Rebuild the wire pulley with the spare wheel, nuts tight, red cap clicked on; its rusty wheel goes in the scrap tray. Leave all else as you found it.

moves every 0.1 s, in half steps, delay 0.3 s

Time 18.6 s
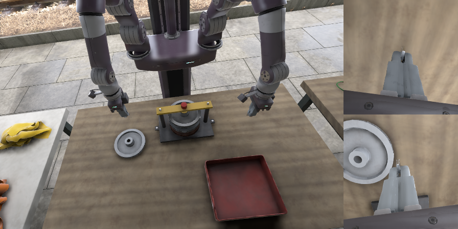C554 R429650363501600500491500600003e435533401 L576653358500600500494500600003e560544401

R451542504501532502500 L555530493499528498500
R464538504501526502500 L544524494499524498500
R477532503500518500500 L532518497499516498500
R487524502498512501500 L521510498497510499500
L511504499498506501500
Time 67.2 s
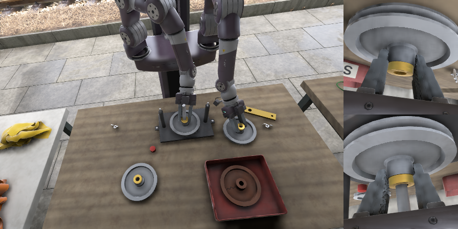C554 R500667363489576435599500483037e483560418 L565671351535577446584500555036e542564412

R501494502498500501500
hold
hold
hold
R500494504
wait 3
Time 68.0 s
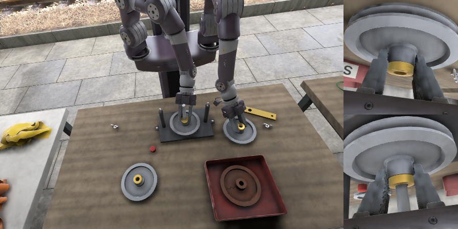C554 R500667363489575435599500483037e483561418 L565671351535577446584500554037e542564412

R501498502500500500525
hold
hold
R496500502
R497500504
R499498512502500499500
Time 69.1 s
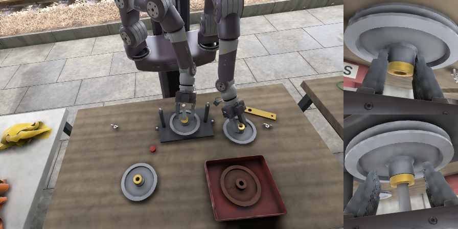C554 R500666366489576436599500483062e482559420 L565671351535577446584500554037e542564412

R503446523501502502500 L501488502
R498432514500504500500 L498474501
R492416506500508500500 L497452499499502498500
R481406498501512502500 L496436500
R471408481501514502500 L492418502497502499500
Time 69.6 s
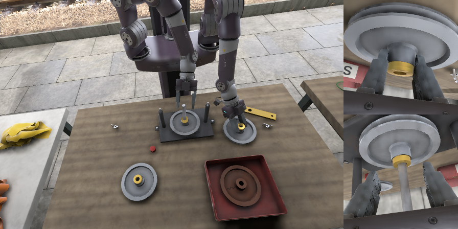C554 R501653373489576437598500483062e479549427 L565670351534577447584500554037e542564412

R461420461498516501500 L487408500497502499500
R451446442498516501500 L484410499496504497500
R446470426500516500500 L479414499496504497500
R444492418500516500500 L471414501497504499500
R444506418498514501500 L462412503496506500500
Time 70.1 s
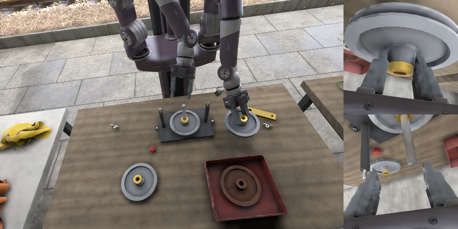C554 R497632369483577438596500473062e468535431 L564655352533578447585500553037e541551418

R444518418498512501500 L449414505496508500500
R446526422498512501500 L435418508496508497500
R448530421498510501500 L419428511496508497500
R448532421498510501500 L409442514497508499500
R448534421498510501500e502530428 L402458515497508499500e487486518
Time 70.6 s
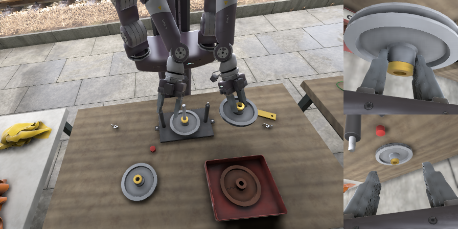C554 R481632345474577442591500459062e466536420 L554632353530577444588500548037e538534427

R450538422497510499500 L399470517497508499500
R451542424497510499500 L395478518496508502500
R450546426498510501500 L393484519498508501500
R452550430498510501500 L393490519498510501500
R456554435498510501500 L397496517499510503500
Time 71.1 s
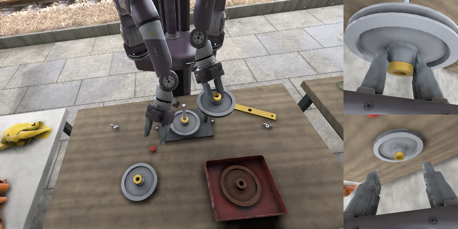C554 R468642323468577445587500450062e466545401 L529622358528577443591499542037e530527434

R464550446497508499500 L414504516498508501500
R472546462497506499500 L433510513497506499500
R482534478 L461512511497506499500
R489524487498502501500 L479510508
R496510496 L494504505
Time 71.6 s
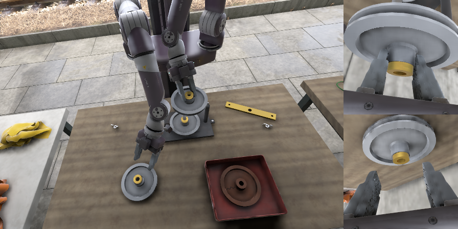C554 R456656306463577448582500443062e464561385 L503624362524577441593499536037e521528433

R500502500
Le491492491
hold
hold
hold
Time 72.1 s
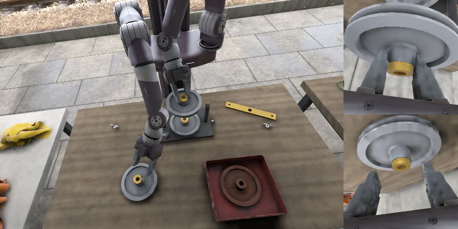C554 R454661303462577448581500441062e463567382 L499627362522577440594499534037e517531431

L500492504496500500500
hold
R496504497 L500496504
R491516491 L500504504
R485530483 L500510504
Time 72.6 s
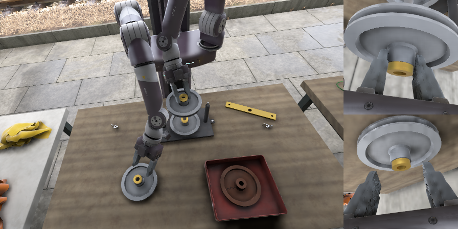C554 R454661303462577448581500441062e463567382 L499627362522576439594500534037e516530431

R482536473 L500510504
R481536476 L500510504
R484530481 L499508503
R491518487 L499510503
R495508494 L499512503
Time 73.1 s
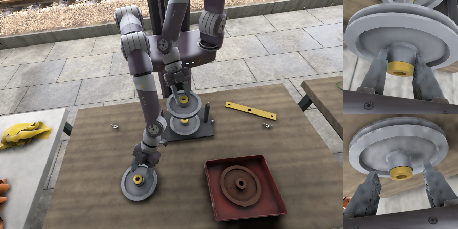C554 R451668298462577448581500441062e461574378 L499631362522576439594500535037e515532430

R496502497 L499518503
L498528505
L500540504
L500550504
L500554504
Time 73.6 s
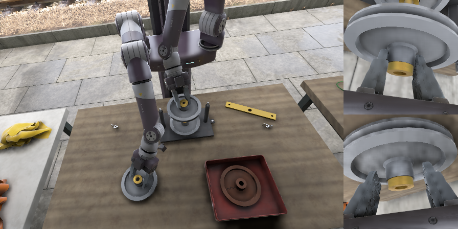C554 R449672295462577448581500441062e460580375 L499637362522576439594500535037e513535427

L500550504
L500540504
L498530505
L498520505
R500498504500500500460 L500510504
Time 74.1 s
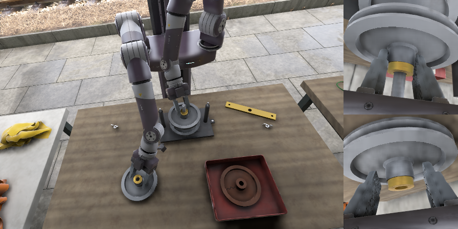C554 R448673295462577448581500441062e460580375 L499652362522576439594500535037e508546422

R500498504500500500460
R501498502500500500460 L500500504
R501498502500500500490
R501498502500500500490
R501498502500500500490
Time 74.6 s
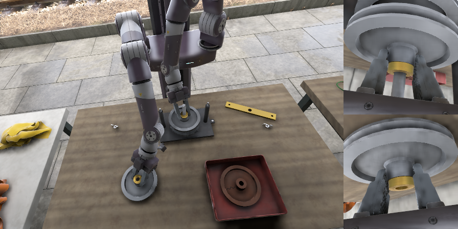C554 R449672295462577448581500441036e460580375 L499657362522576439594500535037e506550420

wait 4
L499494503
hold
hold
L499494503497500499500
hold
L500494504500500500500
hold
hold
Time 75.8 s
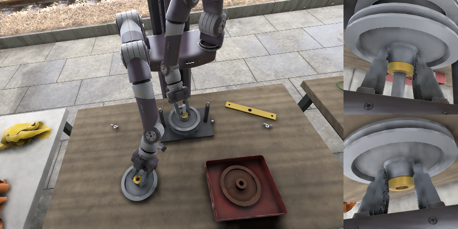C554 R449672295462577448581500441037e460580376 L499657362523576439594500535037e506550420

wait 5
L501498502500500500525
hold
hold
hold
R500494500 L499496507
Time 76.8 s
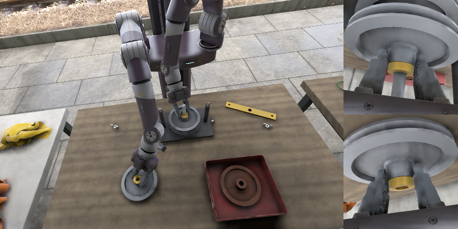C554 R449672295462577448581500441037e460580375 L499657362522576439594500535054e506550420

R501486502 L497490513
R503472505498498501500 L495480521
R509454513498496501500 L493468530
R521438525498494501500 L490456538
R533428544498494501500 L489452541
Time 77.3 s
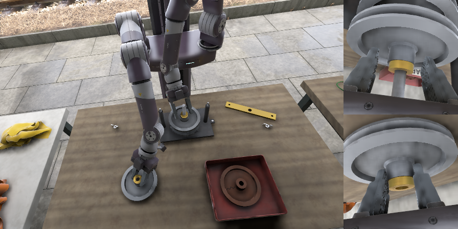C554 R449672295463577448581500441037e460580376 L499656363522576439594500535062e506549421

R541428551496492502500 L493448535501498502496
R544434552496490502500 L503442528504494504500
R542440553498490501500 L523436524511488508500
R543442555498492501500 L551434526515480513500
R545444556498492501500 L578446526516474514500
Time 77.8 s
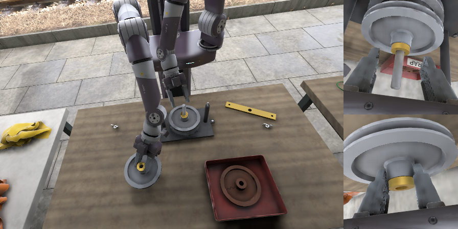C554 R456658305466577446585500447037e462565383 L496643373522577440593501536057e508540429

R546442557498490501500 L597468521517472516500
R544444558498490501500 L605490515516474514500
R544444557498492501500 L608504511516476514500
R544446557498492501500 L606514508515476513500
R544446557497490499500 L606520506514478511500
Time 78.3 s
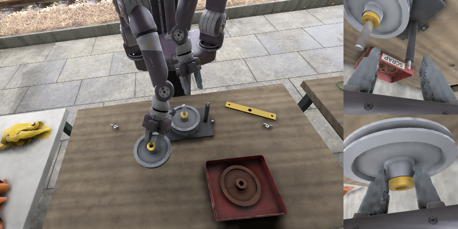C554 R467645320471577443589500455037e465551397 L514630378521587456584507553058e525526438

R544448557497490499500 L606524506514480511500
R544448558498490501500 L605528504514478511500
R545450560498490501500 L604530502512478512500
R545454560497490499500 L602532503512480512500
R548456561497488499500 L602536503514480511500
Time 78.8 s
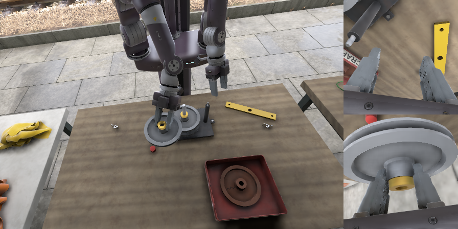C554 R479633335477577441593500463037e466540411 L543636379516595473571508570058e535523434

R549458563498488501500 L599542502514478511500
R550468565500488500500 L595548502512478512500
R551480566500486500500 L590558502512478512500
R543498559499486498500 L575562503513480509500
R528516539497490499500 L551562504511484508500
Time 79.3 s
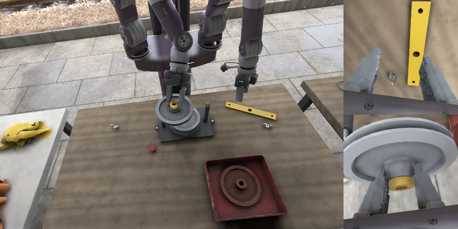C554 R491623352483577439596501473037e465532424 L569647379508599488555505583058e551527417

R515524522497494499500 L529554504507488505500
R505518511497496499500 L514542502505492502500
R501506506 L504524503
R498496505498498501500 L500508504500498500500
hold
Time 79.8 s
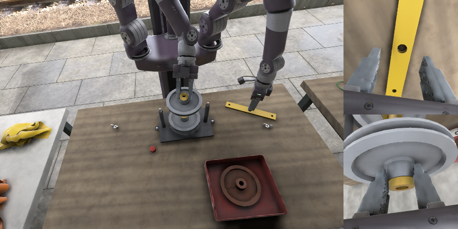C554 R500627362489577437598500483037e467533429 L584663379500600499542501591058e568541405

hold
hold
hold
hold
R496492502
hold
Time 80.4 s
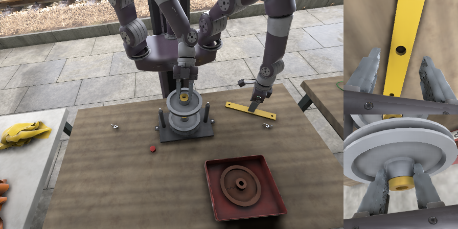C554 R500628363489577437599500484037e467534429 L585665380500600500541500591058e570544404

hold
hold
R497500504496500500500e506502495 L498516501
R497508504 L498534501
R497512504 L499540503
R497510504 L497538504
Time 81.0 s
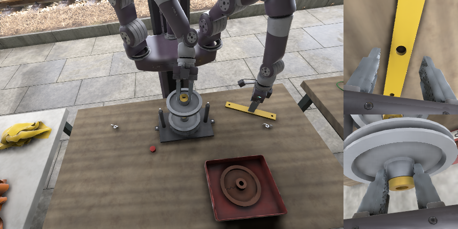C554 R500628362489577437599500484037e467534429 L585666379500600500541500591058e570544404

R498508505 L497526504
R496508506 L497512504
R497514504
R497518504 L498500501
R498530505500500500500
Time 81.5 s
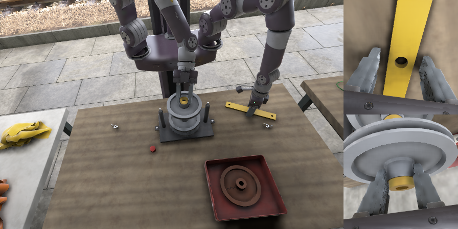C554 R500633363489576436599500484037e470536427 L585675380499600500541500591058e573552399

R498540505
R498540505
R498534505
R498522505 L497496504
R497510504 L497496504499500498460
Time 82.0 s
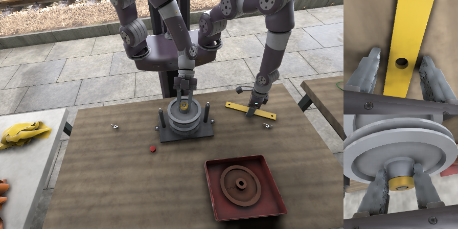C554 R500643362489576436599500483037e473541425 L585676379500600500541500591058e573552398

L497498504499500498460
L498498501500500500460
L498498501500500500490
L498498501500500500490
L498498501500500500490
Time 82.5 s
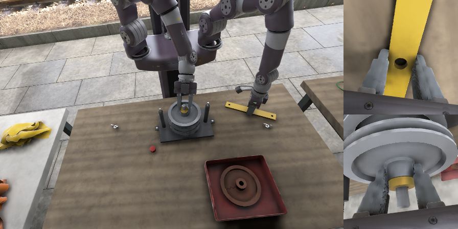C554 R500648362489576436599500484037e475546423 L585676380500600499541500591035e573552398

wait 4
R497494504
hold
hold
hold
R497492504
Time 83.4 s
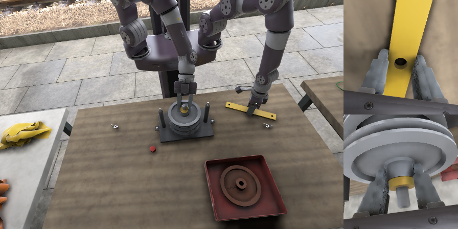C554 R500648363489576436599500484037e475546423 L585676380500600500541500591036e573552398

hold
hold
hold
R499498503500500500525
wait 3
L498496501
R498494510 L498486501
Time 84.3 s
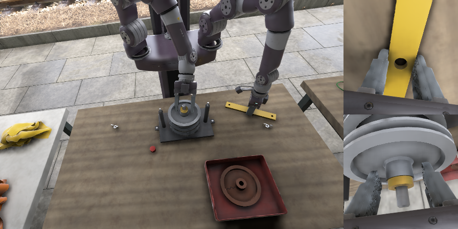C554 R500648363489577436599500484062e475545423 L585676380500600500541500591036e573552398

R500484518 L498474501500500500500
R500472527 L496456502500498500500
R500462536 L495442503500496500500
R503456538 L491428500499494498500
R503452537500500500468 L488422499499492498500
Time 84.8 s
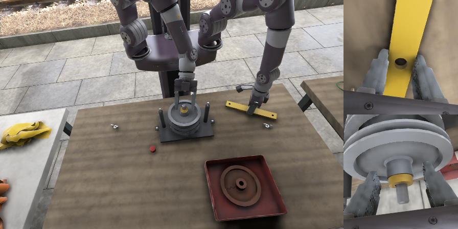C554 R500646365489576436599500484062e475544425 L585673380500600500541500591036e572551399

R500442527503494501500 L481422498500492500500
R494430519506488504500 L473424495500492500500
R484418517511480508500 L465428493500492500500
R472414516513474509500 L459432494500490500500
R458428514516470510500 L452438493500490500500
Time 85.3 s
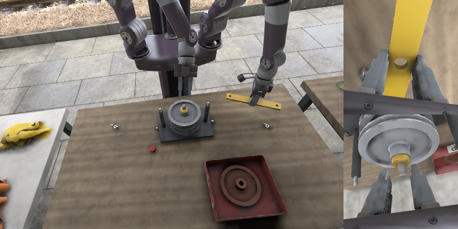C554 R501632373491577437599501487030e469535432 L581654379500600500535500594036e565537408

R445452510516468510500 L445444492500490500500
R435474503517468512500 L438452488498488501500
R428492498517468512500 L434460488498488501500
R422510496516468510500 L431466487500490500500
R415522495516468510500e499468489 L431472487500490500500e479494508
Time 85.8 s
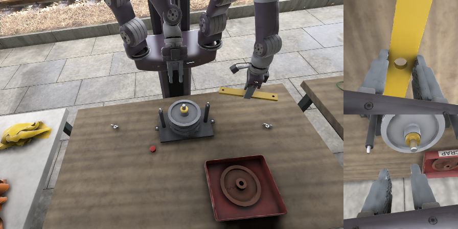C554 R493615376500584445599508511030e450523441 L571640377500600500526500596036e554527416

R411532491516468510500e507478474 L429478486500490500500
R412542488516470510500e506496463 L429482486498490501500e479498503
R411548486514472511500e503510456 L429486486498490501500
R409548487513472509500e496516446 L429488486500490500500
R406552486513470509500 L427492487500490500500
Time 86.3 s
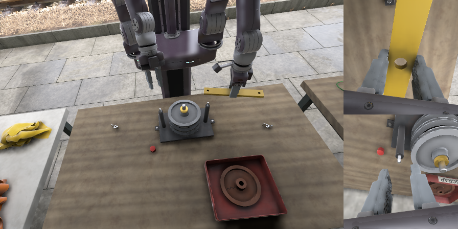C554 R472619375507591460590512543030e446516442 L552632374500600500516500599036e544524420

R406554486512470510500 L425494488498492501500
R406556486512472512500 L424496486498492501500
R407558488514472511500 L425496488501490502500
R407560488514472511500 L424496486501490502500
R409560487514472511500 L427498487498492501500
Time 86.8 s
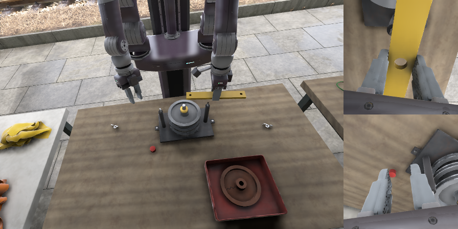C554 R445634370508597476571511569030e444521427 L531631369501600499505501600036e536525419

R409562487514470511500 L427498487498492501500
R412564490514470511500 L427496487498490501500
R427560492512474510500 L434496488498492501500
R444552494509478509500 L446496491498494501500
R463540498506484508500 L462496494501496502500
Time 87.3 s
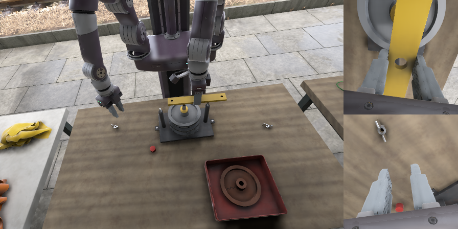C554 R420651366505600492548505587030e431532407 L511631366500600500496500600036e527527416

R480530501505490506500 L474494497501496502500
R494516501 L488494499
hold
hold
hold
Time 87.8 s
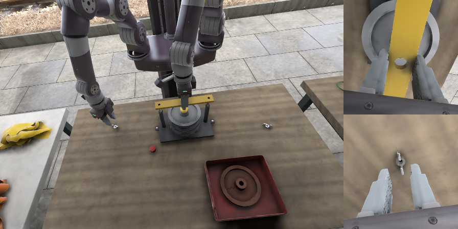C554 R409663364501600500534500594030e422543396 L499631363500600500491500600036e521530413

hold
hold
R504498503 L504496503
hold
R504498503
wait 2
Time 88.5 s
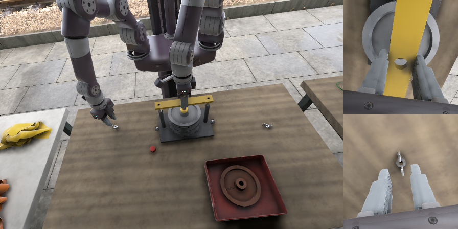C554 R409663364500600500534500594030e422544395 L499632363500600500491500600036e520530413

L502502504
L502510504
L504514503
L504512503500502500500
L502510504
L502510504
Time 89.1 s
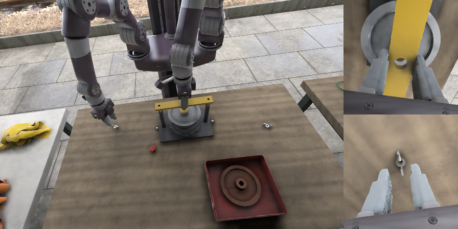C554 R409663364500600500534500594030e422544395 L499634363500600500491500600036e520531412

L501508502
L501506502
L502510504
L502514504
L504510503
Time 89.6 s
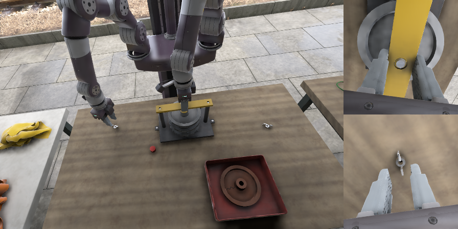C554 R409663364500600500534500594030e422544395 L499638363500600500491500600036e519533410

L503502501
L502498504
hold
hold
L501494502500500500500
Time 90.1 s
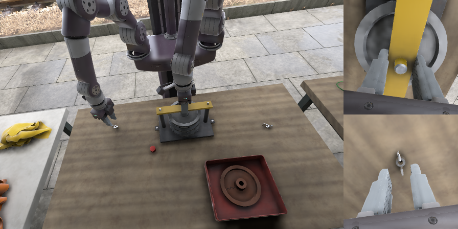C554 R409663364500600500534500594030e422544395 L499641363500600500492500600036e519534408

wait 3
L504498503500500500522
hold
hold
L501500502
hold
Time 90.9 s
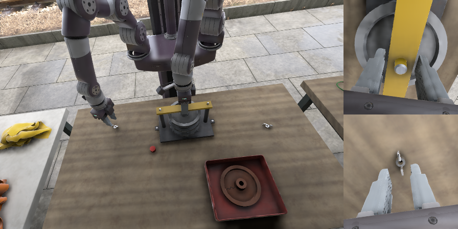C554 R409663364500600500534500594030e422544395 L499641363500600500492500600057e518534408

L502492504
L502482504
L502470504
L504460503500500500472
L516454501500502500500
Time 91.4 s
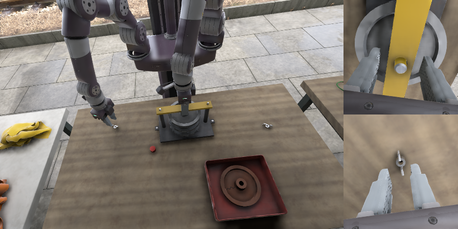C554 R409663364500600500534500594030e422544395 L499640363500600500492500600058e519534408

L530450498500506500500
L559464498500510500500
L587488495500514500500
L601508492500514500500
L604520493500512500500
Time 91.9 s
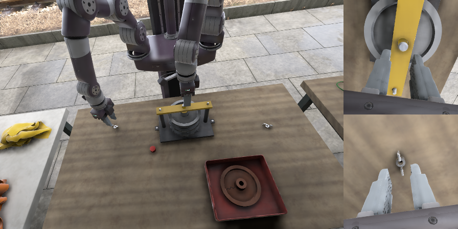C554 R409663364500600500534500594030e422544395 L504629363500600499495501600030e522529414

L602528494499512498500
L600532495499512498500
L599536493499512498500
L599538493499512498500
L598542494499512498500
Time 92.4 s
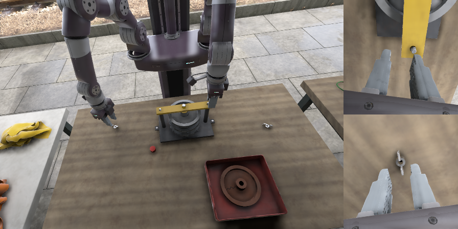C554 R409663364500600500534500594030e422544395 L530633361499600500507500600030e534529412

L597542492499512498500
L598542491499512498500
L598542494499510498500
L598542494499510498500
L598542494499512498500
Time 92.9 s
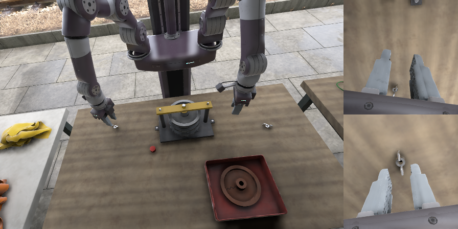C554 R409663364500600500534500594030e422544395 L557644358499600500518501598030e547535405

L595542493499512498500
L597542492499510498500
L586536493499510498500
L572530496499508498500
L552522497499506498500
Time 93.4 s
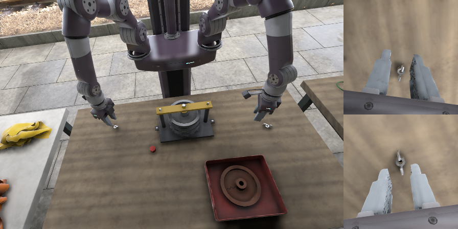C554 R409663364500600500534500594030e422544395 L583655356499600500528500596030e562545399

L535516498499504498500
L518508500
L507502501499502498500
hold
L499498503
